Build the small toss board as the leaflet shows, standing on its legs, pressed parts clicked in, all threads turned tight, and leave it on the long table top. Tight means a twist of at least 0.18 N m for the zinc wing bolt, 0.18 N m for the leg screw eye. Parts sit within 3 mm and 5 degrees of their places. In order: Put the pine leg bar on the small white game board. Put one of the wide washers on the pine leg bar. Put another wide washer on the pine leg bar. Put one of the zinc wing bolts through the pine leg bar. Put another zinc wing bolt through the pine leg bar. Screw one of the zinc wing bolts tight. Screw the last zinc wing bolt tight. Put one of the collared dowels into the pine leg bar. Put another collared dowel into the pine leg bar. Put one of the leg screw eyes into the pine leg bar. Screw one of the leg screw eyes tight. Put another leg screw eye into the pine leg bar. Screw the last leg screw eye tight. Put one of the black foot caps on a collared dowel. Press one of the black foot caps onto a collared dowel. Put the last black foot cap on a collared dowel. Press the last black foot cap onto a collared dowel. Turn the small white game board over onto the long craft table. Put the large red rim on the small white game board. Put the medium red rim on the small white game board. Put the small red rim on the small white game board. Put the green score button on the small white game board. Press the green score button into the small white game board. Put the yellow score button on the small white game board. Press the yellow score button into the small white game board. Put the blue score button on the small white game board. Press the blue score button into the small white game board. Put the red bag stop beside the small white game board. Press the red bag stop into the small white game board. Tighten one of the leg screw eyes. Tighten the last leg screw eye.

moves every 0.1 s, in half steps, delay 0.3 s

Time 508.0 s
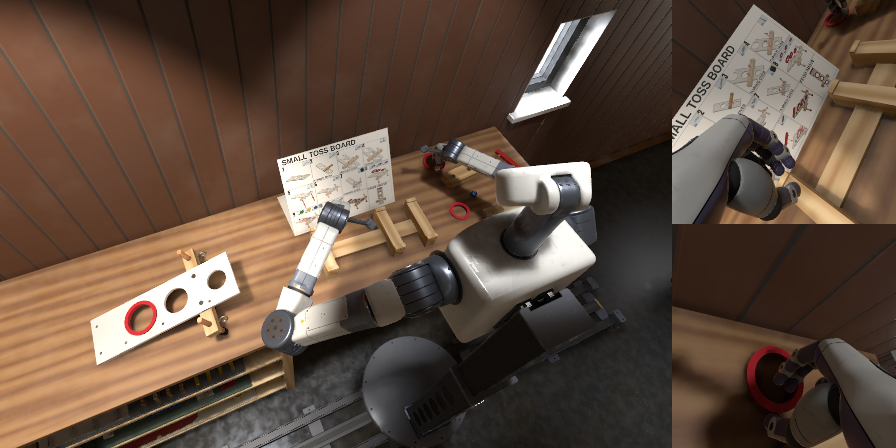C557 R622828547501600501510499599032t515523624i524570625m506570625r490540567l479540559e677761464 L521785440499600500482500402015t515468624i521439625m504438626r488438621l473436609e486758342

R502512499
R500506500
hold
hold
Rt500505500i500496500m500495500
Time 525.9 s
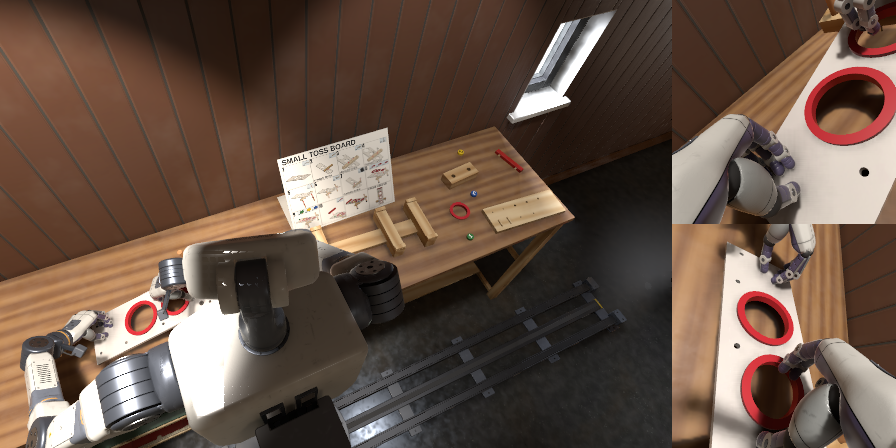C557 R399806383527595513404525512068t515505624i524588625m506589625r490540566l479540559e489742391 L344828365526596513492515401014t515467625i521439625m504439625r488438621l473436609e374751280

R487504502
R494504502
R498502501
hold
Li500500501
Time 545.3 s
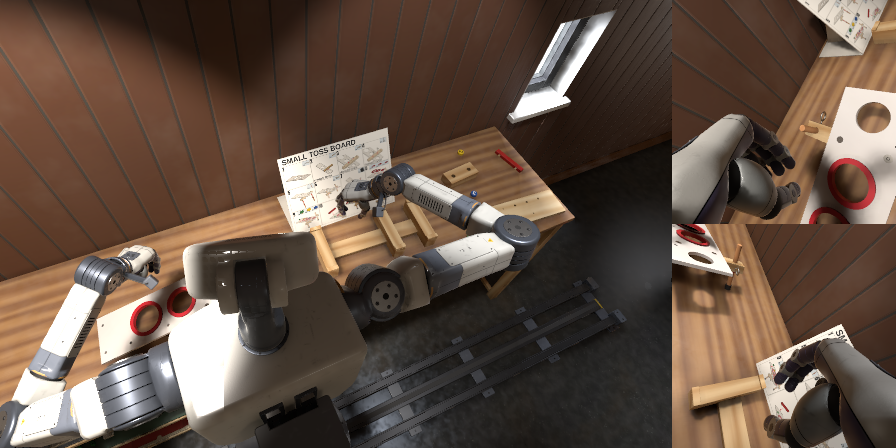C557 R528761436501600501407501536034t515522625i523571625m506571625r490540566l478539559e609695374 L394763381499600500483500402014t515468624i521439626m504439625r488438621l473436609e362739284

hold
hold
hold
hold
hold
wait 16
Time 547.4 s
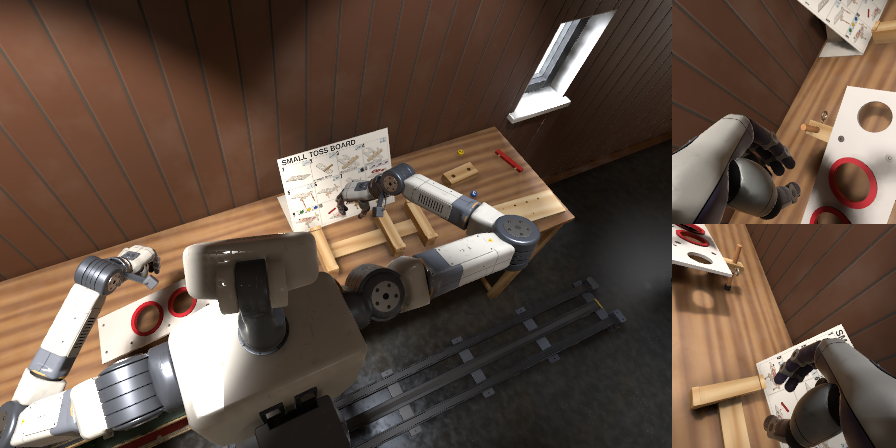C557 R528761436501600501407501536034t515522625i523571625m506571625r490540566l478539559e609695374 L394763381499600500483500402014t515468624i521439626m504439625r488438621l473436609e362739284

hold
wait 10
L488516496501500497500
L472534490501500494500
L451562480503500491500
L435582474505500489500
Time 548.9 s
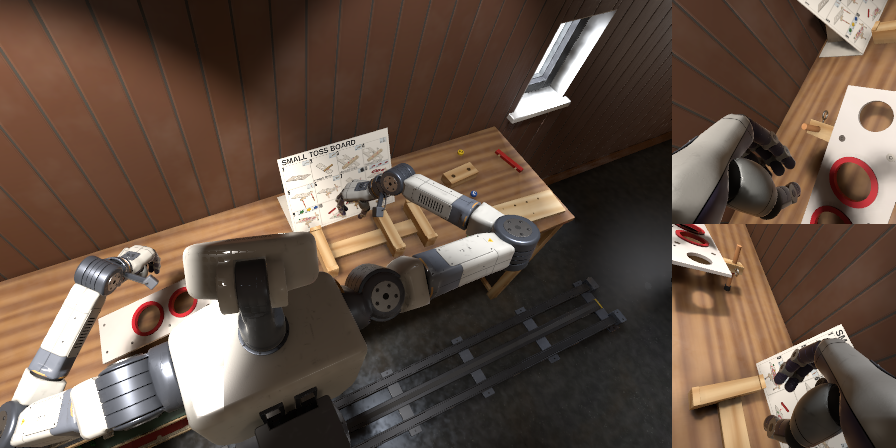C557 R528761436501600501407501536034t515522625i523571625m506571625r490540566l478539559e609695374 L394763381499600500483500402014t515468624i521439626m504439625r488438621l473436609e362739284

L422594470507498488500
L421596471506498487500
L422596473506498487500
L422596473506498487500
L422596473506498487500
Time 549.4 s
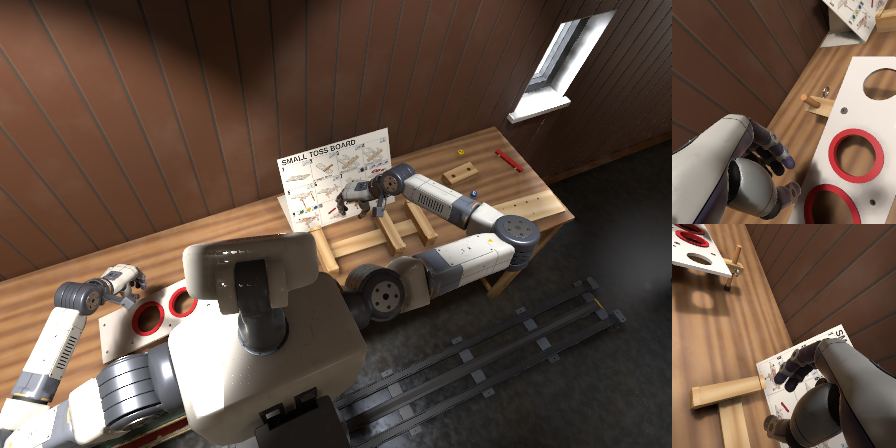C557 R528761436501600501407501536034t515522625i523571625m506571625r490540566l478539559e609695374 L379782375508600503483505402014t515468624i521439626m504439625r488438621l473436609e362735270

L421598471506498487500
L422598470507498488500
L426594472505500489500
L443580480503500491500
L462568487503500493500
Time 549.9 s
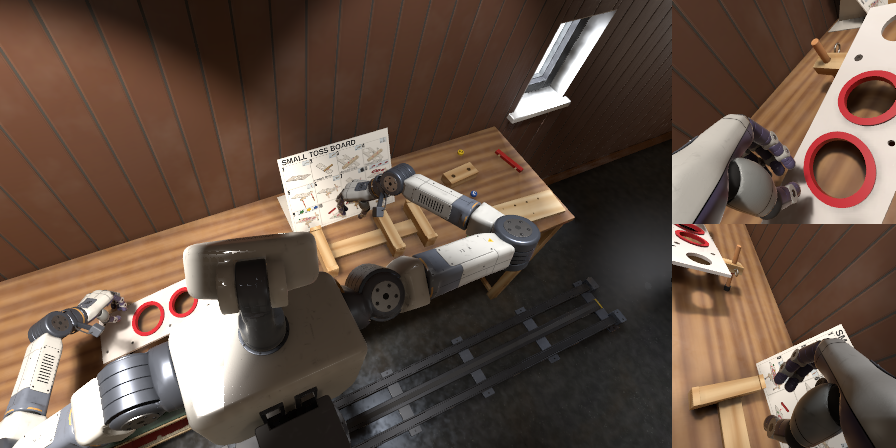C557 R528761436501600501407501536034t515522625i523571625m506571625r490540566l478539559e609695374 L359806369521597508486511402014t515468624i521439626m504439625r488438621l473436609e365738266

L484550494
L500536500
L507526503
L508522502
L504516502
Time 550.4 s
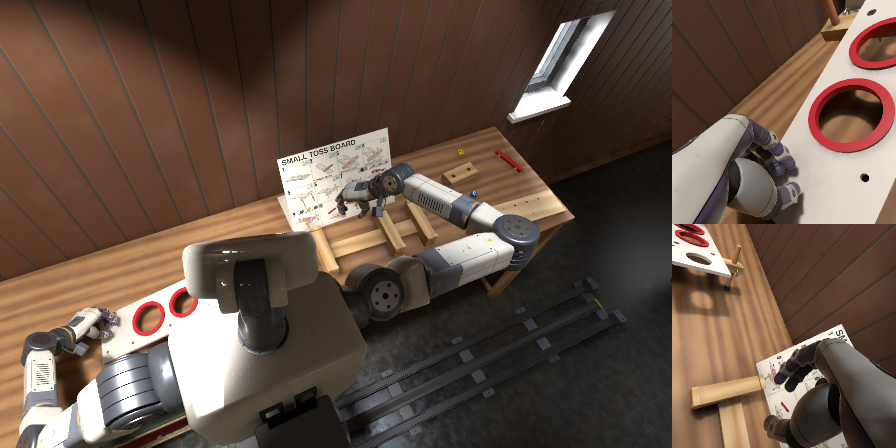C557 R528761436501600501407501536034t515522625i523571625m506571625r490540566l478539559e609695374 L349824365527596511487515402014t515468624i521439626m504439625r488438621l473436609e372749275

L504514502
L502510503
L503512501t501499500
Li500498500
hold
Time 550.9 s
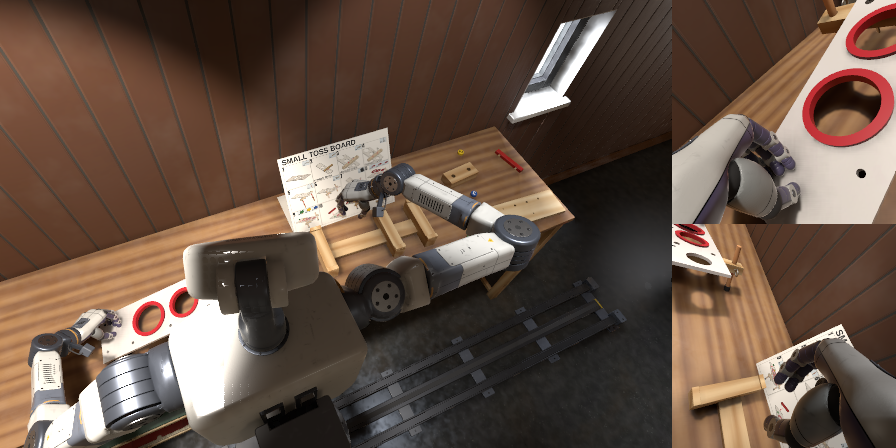C557 R528761436501600501407501536034t515522625i523571625m506571625r490540566l478539559e609695374 L350828366527596511487515402014t515468624i521440625m504439625r488438621l473436609e373751278

hold
Li500498500
hold
L504510499t499499500
hold
Li500499501
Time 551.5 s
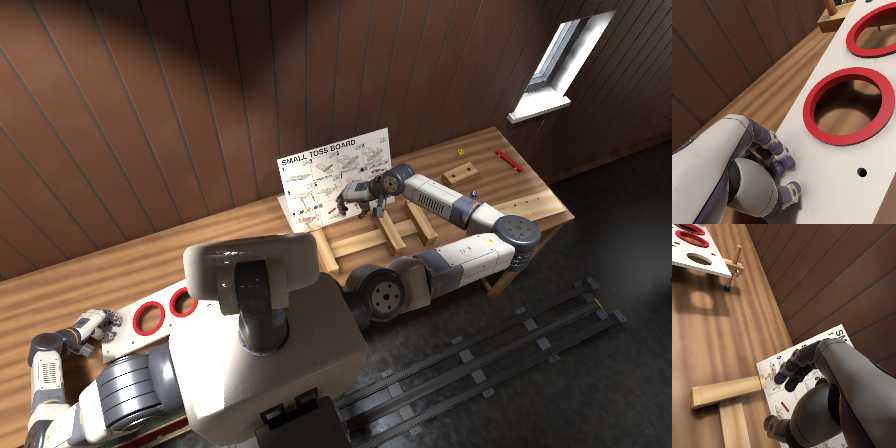C557 R528761436501600501407501536034t515522625i523571625m506571625r490540566l478539559e609695375 L350828366526596511487515402014t516468624i521438625m504439625r488438621l473436609e373751278

L502508499
hold
L499506498
Li500499500
L497504499t499500500
L496504498499500503500
L496502498
hold
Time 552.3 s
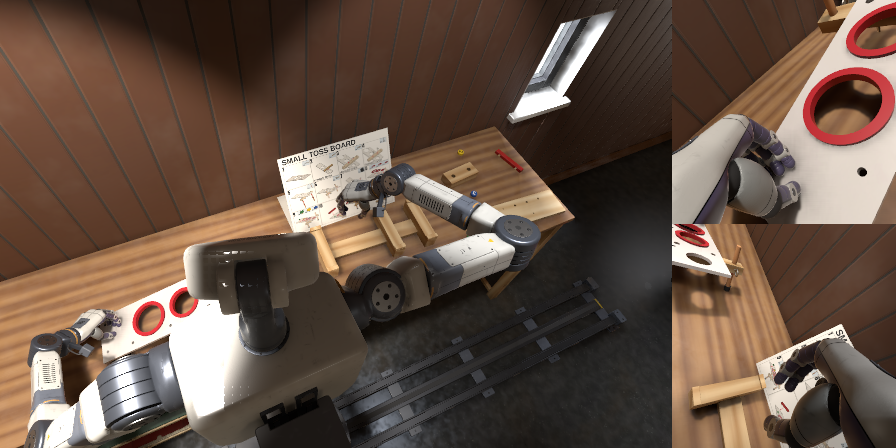C557 R529761436501600501407501536034t515522625i523571625m506571625r490540566l478539559e609695374 L350828365527596511487515402014t515467624i521438625m504439625r488438621l473436609e373751278

L497500499i499501500
L497498499
L497498499
hold
L499498498i501500500
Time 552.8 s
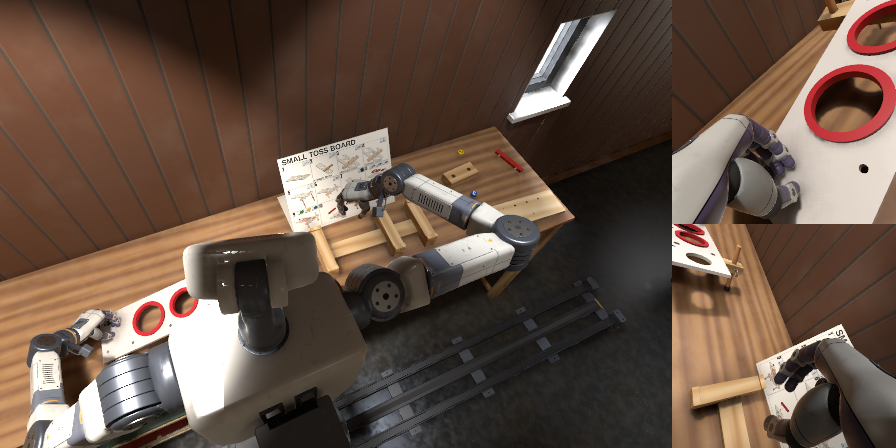C557 R528761436501600501407501536034t515522625i523571625m506571625r490540566l478539559e609695374 L349828365526596511487515402014t515467624i521438625m504439625r488438621l473436609e373751278

hold
L500498500
hold
L500498500
hold
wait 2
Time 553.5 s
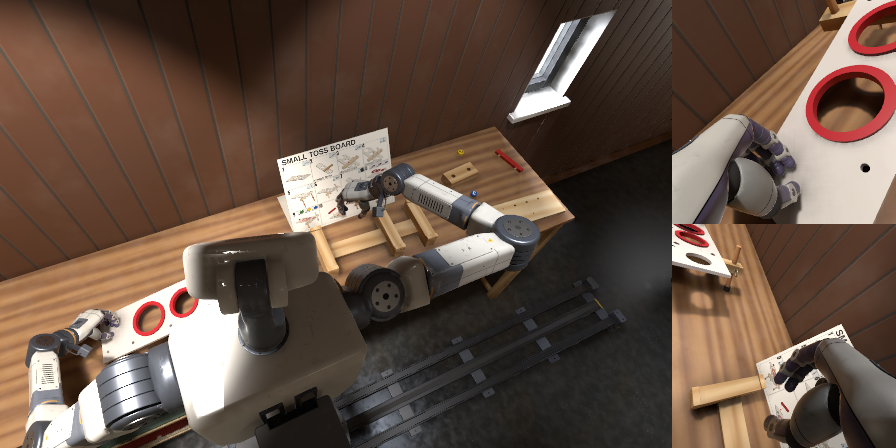C557 R528761436501600501407501536034t515522625i523571625m506571625r490540566l478539559e609695374 L349828365526596511487515402014t515467624i521439625m504439625r488438621l473436609e373750277

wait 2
L500498500
L497492499
L496486498
L500472500
L509454503499500503500
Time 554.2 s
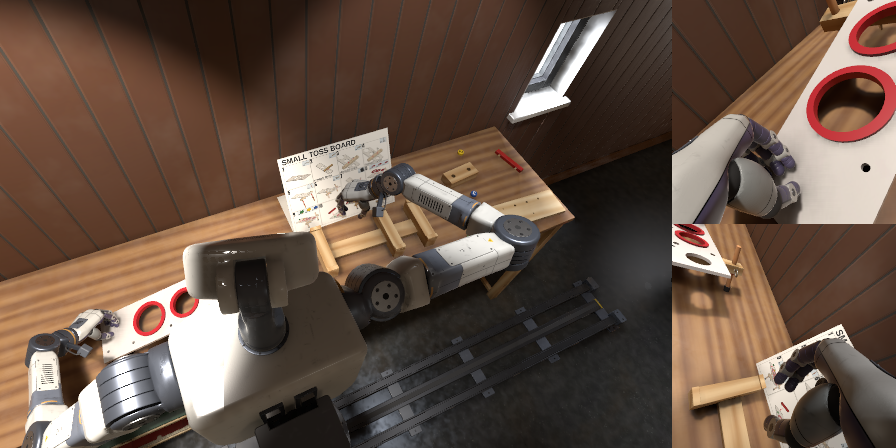C557 R528761436501600501407501536034t515522625i523571625m506571625r490540566l478539559e609695374 L349827365526596511487515402014t515467624i521439625m504439625r488438621l473436609e373750277

L529434512497500507500
L555416518495500511500
L574404525495502511500
L582398530496502512500
L582400530495500511500
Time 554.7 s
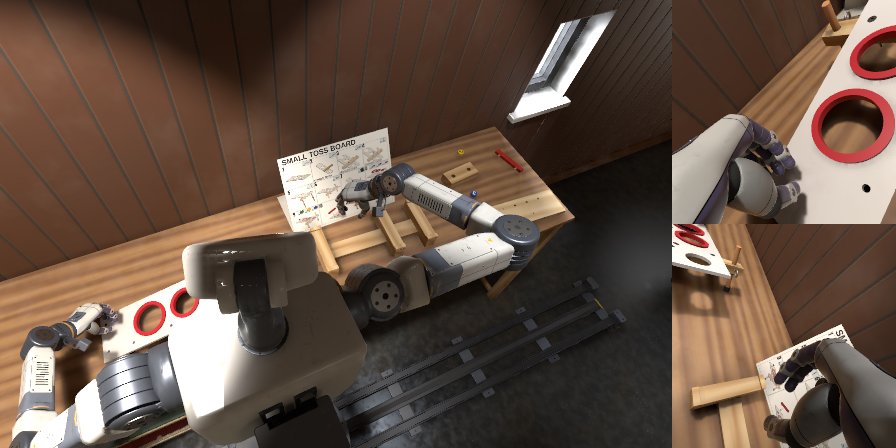C557 R528761436501600501407501536034t515522625i523571625m506571625r490540566l478539559e609695374 L352816366522597510486513402014t515467624i521439625m504439625r488438621l473436609e370746272

L582402530495500511500
L580400531495502511500
L580400531494502513500
L580400531494500513500
L579402529495500511500
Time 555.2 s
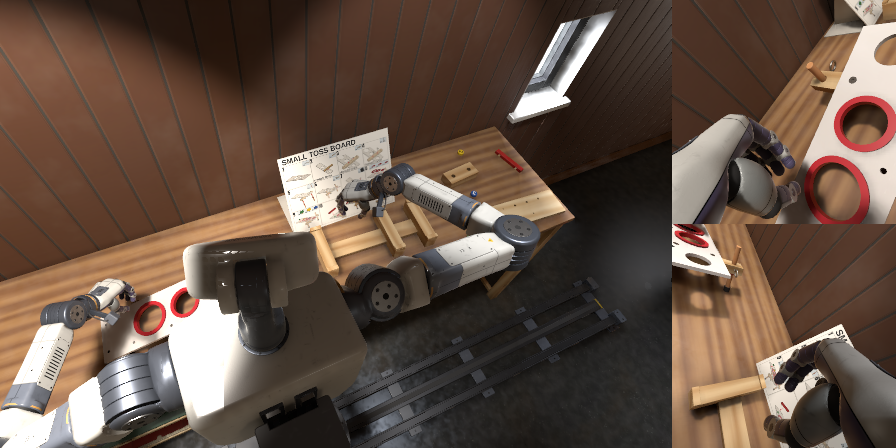C557 R528761436501600501407501536034t515522625i523571625m506571625r490540566l478539559e609695375 L373790373511599505484507402014t515467624i521439625m504439625r488438621l473436609e362733266

L570414526496502508500
L551434519496502508500
L529462512
L512484504498500501500
hold
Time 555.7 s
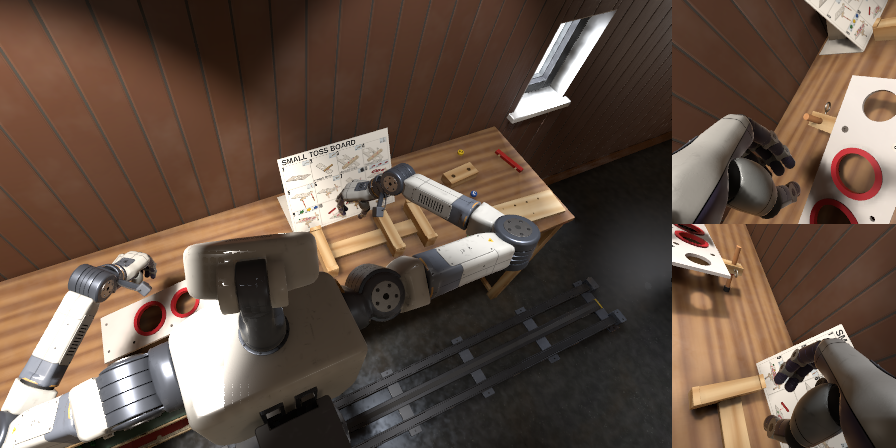C557 R528761436501600501407501536034t515522625i523571625m506571625r490540566l478539559e609695375 L392766380501600501482501402014t515467624i521439625m504439625r488438621l473436609e360736278

hold
L500500500
hold
hold
hold
hold
